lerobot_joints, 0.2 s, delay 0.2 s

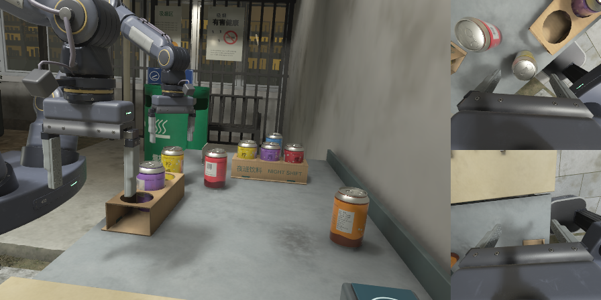R joints 24 16 13 94 -25 68 -88, 439 -362 982, 0 0 -100, -100 8 0, 106. L joints -12 26 8 99 -25 64 -22, 445 123 965, 0 0 -100, -81 -58 0, 105. Torso joints 479. Base. Camera 654 -803 1142, -5 98 -21, 100 7 6
{"right_j1.pos": 24.1, "right_j2.pos": 16.3, "right_j3.pos": 13.1, "right_j4.pos": 93.5, "right_j5.pos": -25.0, "right_j6.pos": 68.2, "right_j7.pos": -88.4, "right_grip.pos": 96, "left_j1.pos": -11.9, "left_j2.pos": 26.5, "left_j3.pos": 8.5, "left_j4.pos": 99.0, "left_j5.pos": -25.0, "left_j6.pos": 64.2, "left_j7.pos": -21.9, "left_grip.pos": 96, "t1.pos": 479.1, "forward.pos": 0.0, "left.pos": 0.0, "turn_left.pos": 0.0}

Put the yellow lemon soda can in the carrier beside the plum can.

{"right_j1.pos": 24.1, "right_j2.pos": 16.3, "right_j3.pos": 13.1, "right_j4.pos": 93.5, "right_j5.pos": -25.0, "right_j6.pos": 68.2, "right_j7.pos": -88.4, "right_grip.pos": 96, "left_j1.pos": -10.5, "left_j2.pos": 29.7, "left_j3.pos": 7.1, "left_j4.pos": 102.1, "left_j5.pos": -26.9, "left_j6.pos": 57.7, "left_j7.pos": -21.2, "left_grip.pos": 70, "t1.pos": 479.1, "forward.pos": 0.0, "left.pos": 0.0, "turn_left.pos": 0.0}
